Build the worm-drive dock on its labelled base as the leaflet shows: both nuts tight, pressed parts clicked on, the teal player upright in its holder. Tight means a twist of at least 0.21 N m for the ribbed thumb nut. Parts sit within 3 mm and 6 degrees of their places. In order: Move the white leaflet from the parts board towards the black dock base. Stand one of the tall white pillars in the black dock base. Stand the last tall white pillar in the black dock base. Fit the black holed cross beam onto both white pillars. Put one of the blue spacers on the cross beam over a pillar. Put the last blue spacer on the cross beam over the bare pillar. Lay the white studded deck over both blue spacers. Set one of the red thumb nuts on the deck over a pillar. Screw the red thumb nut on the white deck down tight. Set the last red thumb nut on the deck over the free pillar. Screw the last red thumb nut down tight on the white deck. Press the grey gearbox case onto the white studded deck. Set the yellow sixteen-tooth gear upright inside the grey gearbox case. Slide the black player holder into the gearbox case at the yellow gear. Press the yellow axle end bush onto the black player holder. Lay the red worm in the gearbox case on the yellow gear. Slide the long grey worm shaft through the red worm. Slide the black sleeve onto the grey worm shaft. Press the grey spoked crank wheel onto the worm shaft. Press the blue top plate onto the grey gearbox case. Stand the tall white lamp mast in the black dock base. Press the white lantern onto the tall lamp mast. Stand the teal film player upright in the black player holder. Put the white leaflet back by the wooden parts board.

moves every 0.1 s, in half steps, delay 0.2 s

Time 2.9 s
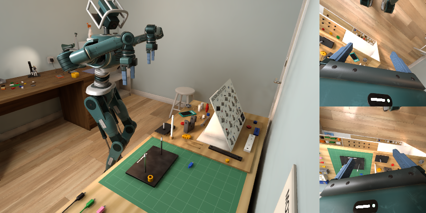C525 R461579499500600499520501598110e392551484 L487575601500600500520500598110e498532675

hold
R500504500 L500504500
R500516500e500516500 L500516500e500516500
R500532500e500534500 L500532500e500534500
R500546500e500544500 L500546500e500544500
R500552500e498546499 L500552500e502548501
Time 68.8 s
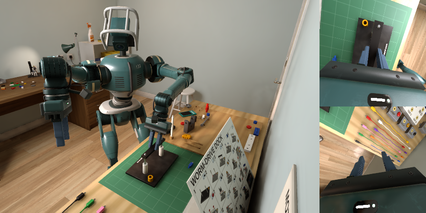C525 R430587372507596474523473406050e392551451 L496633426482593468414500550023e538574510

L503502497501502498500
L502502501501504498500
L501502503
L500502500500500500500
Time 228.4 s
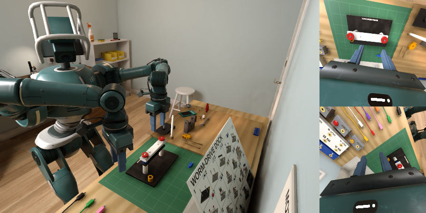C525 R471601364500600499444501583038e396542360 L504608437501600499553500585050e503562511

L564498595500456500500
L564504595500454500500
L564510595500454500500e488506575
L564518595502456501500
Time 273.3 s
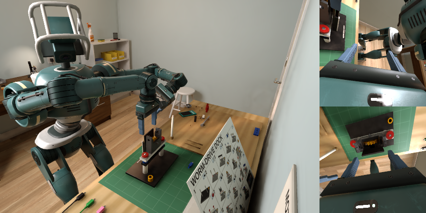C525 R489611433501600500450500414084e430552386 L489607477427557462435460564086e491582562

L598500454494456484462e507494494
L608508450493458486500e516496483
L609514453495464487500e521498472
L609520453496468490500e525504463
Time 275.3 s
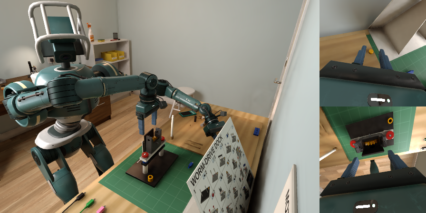C525 R489611433501600500450500414084e430552386 L583641438537554425411499455037e504597524

hold
hold
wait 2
L502516490502500501500
L504532480
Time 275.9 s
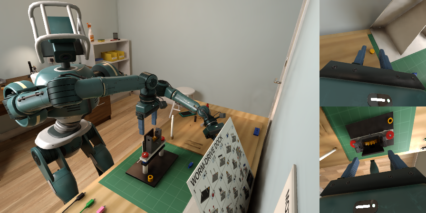C525 R489611433501600500450500414084e430552386 L583642438539554425412500453037e504597524

L506540476503500499500
L508536482
L509530484
L508528486
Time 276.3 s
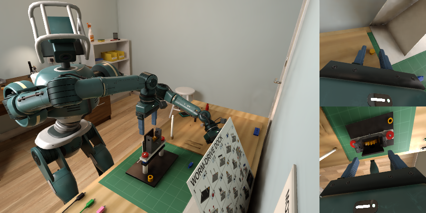C525 R489611433501600500450500414084e430552386 L585650434540555426412501453037e503602516

L504516491
hold
hold
L500500500500500500462
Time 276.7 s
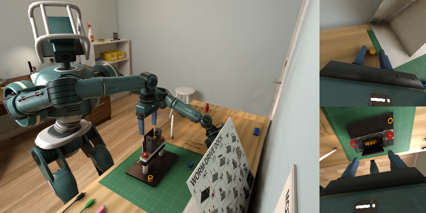C525 R489611433501600500450500414084e430552386 L586653432540555426412501453037e502604510

hold
hold
hold
hold
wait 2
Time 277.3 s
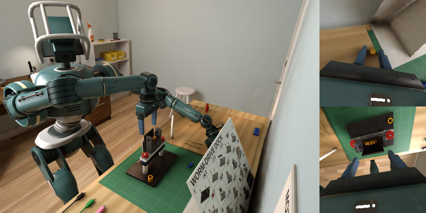C525 R489611433501600500450500414084e430552386 L586654432540555426412501453030e502604510

hold
hold
hold
Re496488505
Re492468514
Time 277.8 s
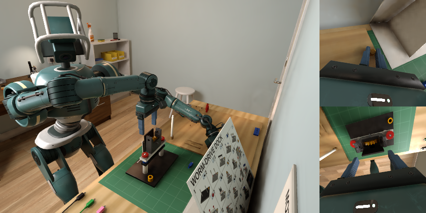C525 R489611433501600500450500414084e430552386 L586654432540555426412501453017e502604510

Re489456521
Re488454528
R500498500e488456529
R497498503504500502460e488462528 L500496500
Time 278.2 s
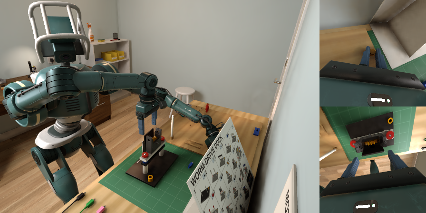C525 R489611433500600500450500414084e428544390 L586654432540555426412501453017e502604510

R480504517512494507460e493484506 L500480500
R455508533521488518460 L498460499501500503500
R427508554532480527460 L492442499505502513500
R408504568542476533460 L481428498509504525500
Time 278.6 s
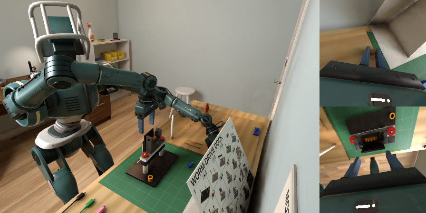C525 R486612436496600506452503412068e426539393 L586651432540555426412500453017e502603511

R398492572549474538460 L462416497513506536500
R396478571553474540460 L444414494517508542500
R396462567557478539463 L430418492519508543500
R398450561560480538500 L416424488517508542500
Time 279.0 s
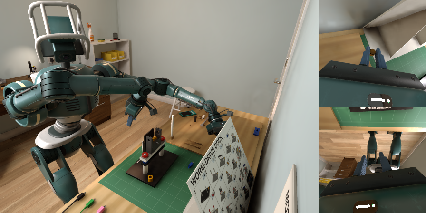C525 R466611450468588534466522409032e427547384 L579634431524567430412485455017e505591513

R406436553562482539500e498564464 L406432486515508541500e500442496
R416424545562484539500 L401438486516508539500
R429412535563488540500 L395446486516508539500
R440406524565492541500 L390454484515508541500
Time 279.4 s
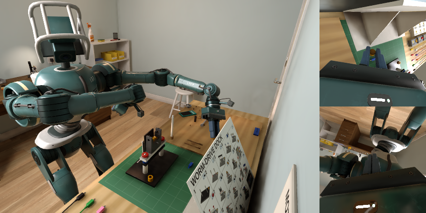C525 R444599463440553559468552421000e426561375 L561618429498579439417464457017e506577512

R455402514563498540500 L388462483514508543500
R470398505563502540500 L383466483516508544500
R486398492563506542500e485580485 L380476482517508546500
R503400482562510544500e481578488 L380486482518510551500
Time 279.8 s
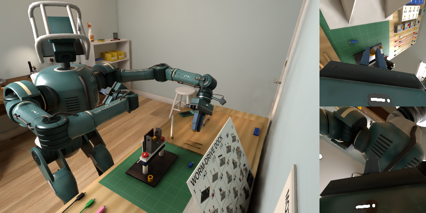C525 R432578467429501570452572450000e425577370 L537608426470581449429446455017e505570510

R521408472559514545500 L383502485521510559500
R535416465557518546500 L394514488522510561500
R551428456553522549500 L430520492519510552500
R563442449551524550500 L465520496514508539500
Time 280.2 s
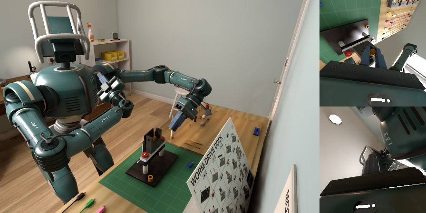C525 R435554461446443562424564493000e420599367 L509607422433566466455427448017e504574503

R574458442547528553500 L486512498507504520500
R585474438544528556500e463582517 L496504500501500507500
R590496436539530558500
R595516434533530560500 L502500501500500500500
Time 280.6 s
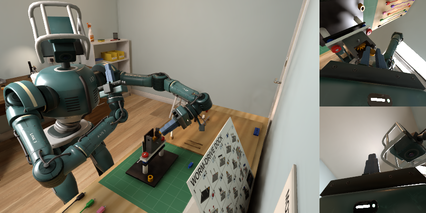C525 R448545450481412544408532524000e415614369 L504610422421555473467424444017e503579497

R595536434529530560500
R592552437526530561500e448582552
R587570439522528561500e446580562
R578584444518524560500e444578576
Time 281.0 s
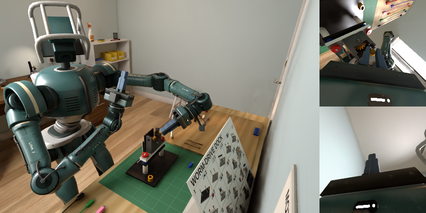C525 R469549435530407520414482547000e405632376 L504609422420554473467424444017e503579497

R567596450515522561500e445562568
R554602455512520559500e453538539 L500500500
R545610460509516556500e462516503
R537616464507514555500
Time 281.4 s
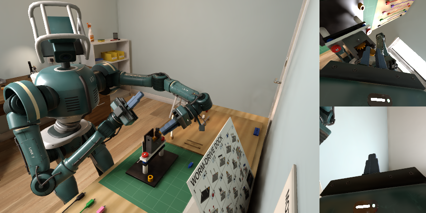C525 R486571422574433497446437555000e390649391 L504609422421554473467424444017e503579497

R526620470506512557500
R517612475506510552500
R510586482503508540500
R505558489502504527500
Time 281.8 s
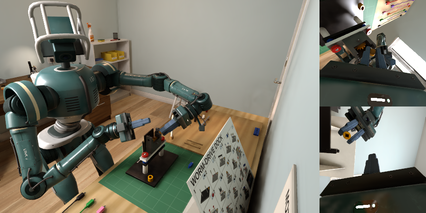C525 R492594415593465488477420555000e385648387 L504610422421554473467424444017e503579497

R502528496
R501508498
hold
R500500500
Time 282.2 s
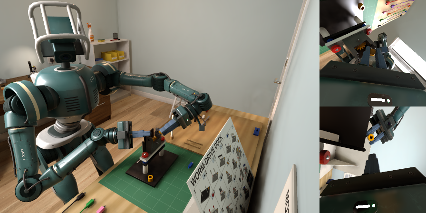C525 R493605414597480485491417554000e383647383 L504610422421554473467424444017e503579497

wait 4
R481504503504500502500 L501518498
R457510508509498504500 L503538497
R430516512516494504500 L504562495498498499500
R410524518520492504500e412514508 L504574495
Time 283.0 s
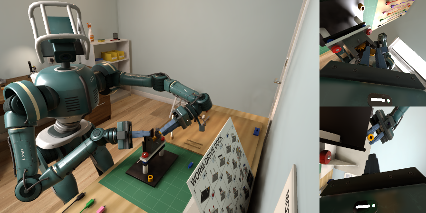C525 R490605414597481485492415553000e379648383 L505612422421554473467424444017e503581496

R405532529527492507500e403514520 L497560501499498497500
R417540541535488510500e412510528 L491534505
R469548557541486511500 L493514506500498500500
R527552566543486512500
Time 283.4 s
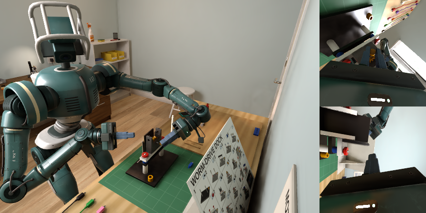C525 R471611419599489488493407536000e360650386 L504625421421555471467424445017e503587497

R566544560537488509500
R578532551527490507500
R565520536517494505500
R543512522509496504500
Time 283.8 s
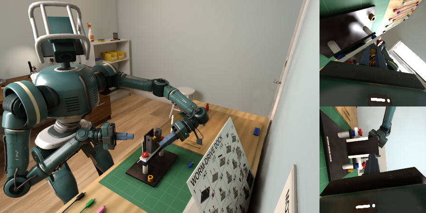C525 R476621431600497495498400510000e364654395 L504627422421555471468424444017e503587498

R519506510506498502500 L500500500
R506502502
hold
hold
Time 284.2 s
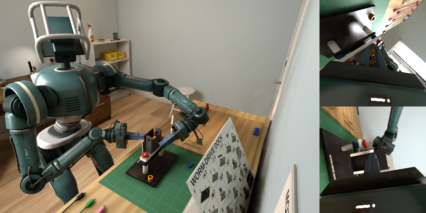C525 R486624436600500499500400500000e374656400 L504626422421555471468424444017e503587498

hold
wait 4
R508500492
R516500487
R519498486500502500500
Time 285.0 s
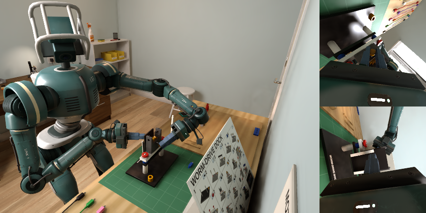C525 R486624436600501499501400500000e374656400 L504627422421555471468424444017e503587498

R519498486500504500500
R516500487 L497498503498500499500
R513500490 L491498505
R507500494 L491498507
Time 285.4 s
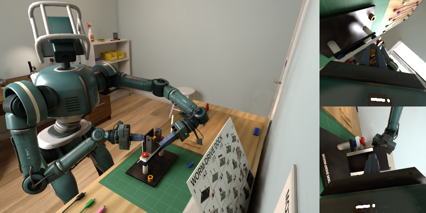C525 R490624433600501497501400500000e377655398 L504627422421555471468423444017e503587498

L494500504
R507500494 L496502500
L494502499
L497502503505500498500
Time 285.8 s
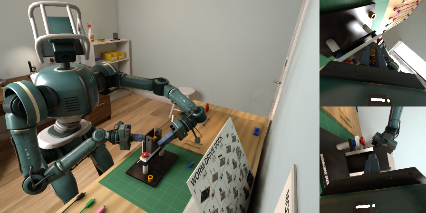C525 R491624433600501497501400500000e377655398 L502626423422555470467423445017e504587501

L500500504509500495500
L502498501
L499496497497500501500
L498500499491500507500
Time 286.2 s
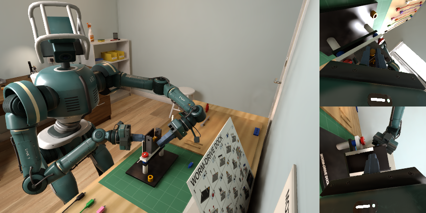C525 R491624433600501498501400500000e378655398 L502626424423558472465426442017e504585501

L499504502488500508500
L499500502491500507500e501502507
L499496502
L497498501503500499500
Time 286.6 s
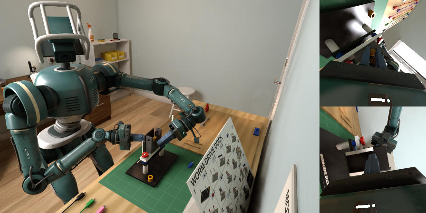C525 R491624433600501497501400500000e378655398 L501626424421553469468421447017e504587503

L495500502508500497500
R512500492 L492500503507502499500
R516500487 L487500505504504502500
R521502485500504500500 L483502508503506503500
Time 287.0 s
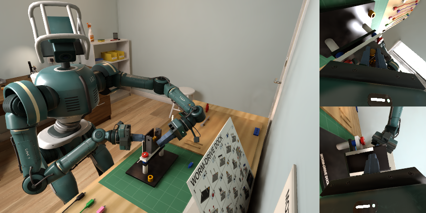C525 R491624433600501498501400500000e377654398 L501626424422555469468423445017e504586503

R525502482 L478500510
R528502479 L475500513
R532502477497506501500 L472500514504510506500
R534502475 L470500515
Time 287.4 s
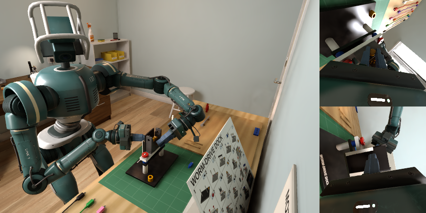C525 R491623433600500498500400499000e378654398 L501626424423556468467423445017e505585505

R535502474 L467500516
hold
hold
R500500500500500500510 L500500500500500500500
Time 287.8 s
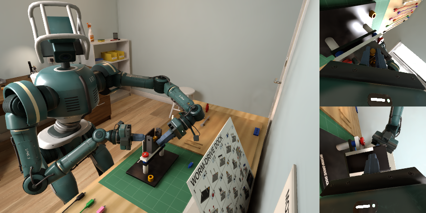C525 R491623433600500498500400499000e378654398 L501626424424556468467424444017e505585506

R500500500500500500505
hold
hold
hold
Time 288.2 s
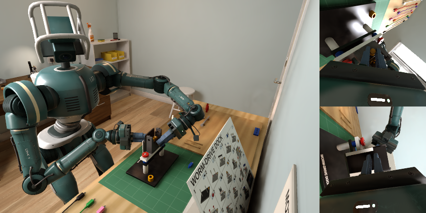C525 R491623433600500499500400499000e378654397 L501626424424556468467424445017e505585506

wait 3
L504500500
L505500498500498500500
hold
hold
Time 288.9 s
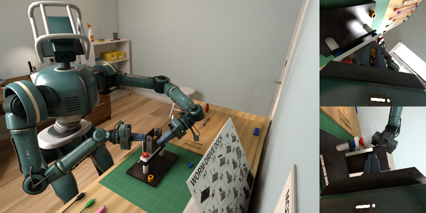C525 R491623433600500499500400499000e378654397 L501626424424556468467424445017e505585505

R491502507 L502500496499502502500
R479502513 L499500497501506503511
R474500515 L499500497501504503500
R477498512 L501500498
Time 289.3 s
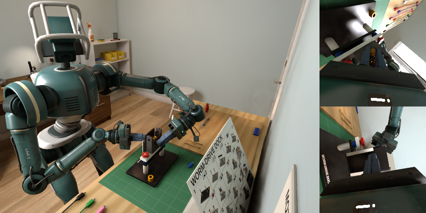C525 R490624434600501498501400499000e377654398 L501626424423555469467423445017e505585505

R487498510 L520492500
L539484499
R500500500 L544482499
L539484499
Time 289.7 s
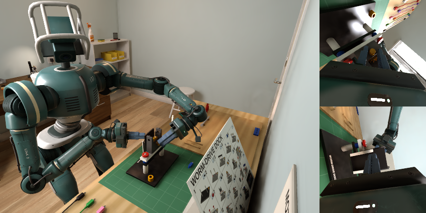C525 R486623436600501498501400499000e374655399 L504625424422555470467423445028e504586502

L524490499
hold
hold
hold
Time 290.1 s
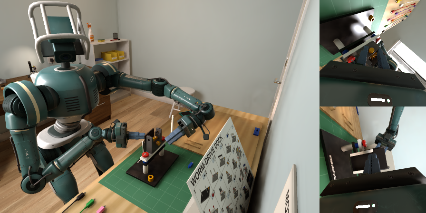C525 R486623436600501498500400499000e374655399 L511622424422555470467423445028e502585494

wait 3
L511504520507492494520
L526510541513484486500
L541514567517474475500
L553518585522466468500
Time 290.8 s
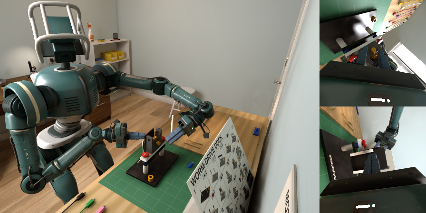C525 R486623436600501498501400499000e374655399 L512623427425558469467426441035e503584497

L559518597525462467500
L560520599526460465500e492456605
L560520599526460465500
L559518601526462465500
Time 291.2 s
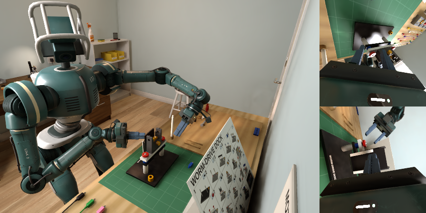C525 R486623436600500498500400499000e374655399 L524627446450579464470446421048e506577521

R500500500 L561518602527462466500
L561516602527462466500
L560516604526462465500
L561514606526462465500
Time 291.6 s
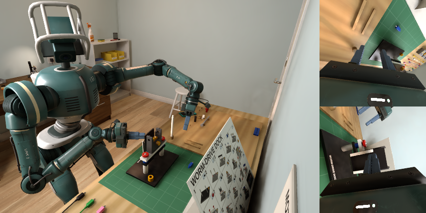C525 R486623436600500498500400499000e374655399 L538631468484595472485470406048e502570540

L561514606526460465500
L560512606528460464500e481494535
L560512606528462464500e482502532
L559510607526462465500e486516529
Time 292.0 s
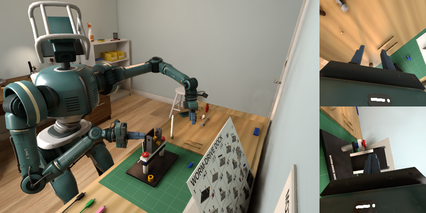C525 R486623436600500498500400499000e374655399 L551634492516598491509489401048e496569553

L557510611526460465500
L556508609528460464500e494522515
L556508609528460464500
L556508609526460465500
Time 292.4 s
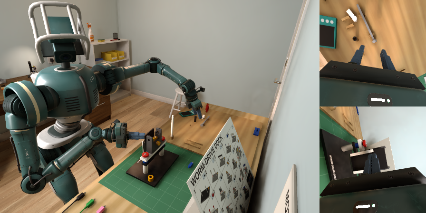C525 R486623436600501498501400499000e374655399 L564636516540590518537502407048e493571559

L553504610526462465500
L552504609528462464500
L550504604527462466500
L546504598525464467500
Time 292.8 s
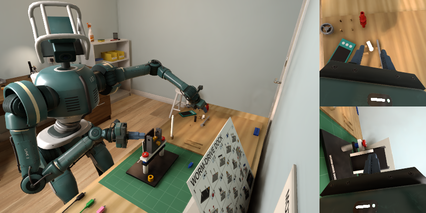C525 R486623436600501498500400499000e374655399 L577638543552567552567505426048e494576558

L534504578520472474500
L522502551514480482500
L511500524
hold
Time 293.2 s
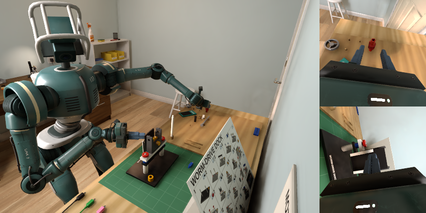C525 R486623436600501498501400499000e374655399 L584639559550549571582501442048e497579553

L500500500500500500500
hold
L501500498
hold
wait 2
